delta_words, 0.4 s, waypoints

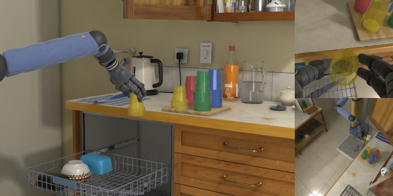R -53 272 2014, 49 73 47, 69 -1 -72, 51, tips 0 -37 176, 15 36 178, -15 37 178. Base. Camera 694, 0 14 99, 100 -1 0

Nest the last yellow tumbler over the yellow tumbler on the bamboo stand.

R right 89 up 120 away 14 ccw 3 close 14t500509498i500494499m500493499 B500500500
